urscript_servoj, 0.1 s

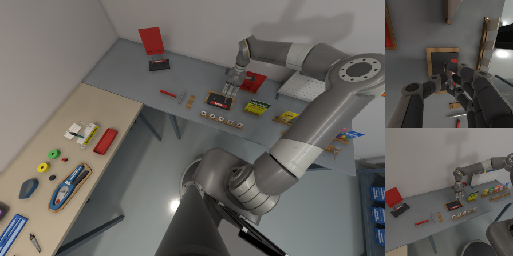R joints 16 56 60 94 -70 81 -153, 555 235 125, -15 -2 -99, -98 -12 15, 11, tips 0 -17 175, 30 5 176, 0 17 179, -30 5 176. Torso joints 824. Base. Camera -11 185 817, 31 18 -93, 50 -87 0
servoj([0.2770, 0.9851, 1.0492, 1.6449, -1.2150, 1.4098, -2.6684])
rq_move(237)
set_thumb([0.000, -0.017, 0.175])
set_index([0.030, 0.005, 0.176])
set_middle([0.000, 0.017, 0.179])
set_ring([-0.030, 0.005, 0.176])
set_torso([0.824])
set_base([0.000, 0.000, 0.0000])

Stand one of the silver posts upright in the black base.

servoj([0.2778, 0.9896, 1.0464, 1.6504, -1.2173, 1.3992, -2.6612])
rq_move(255)
set_thumb([0.000, -0.009, 0.172])
set_middle([0.000, 0.004, 0.174])
